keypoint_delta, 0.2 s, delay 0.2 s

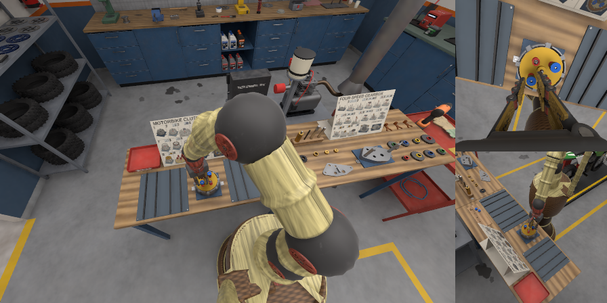R -134 806 354, 0 100 0, 88 0 47, 27. Base. Camera 925, 0 83 56, 100 0 0

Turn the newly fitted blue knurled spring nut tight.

R500500499513500509486499495
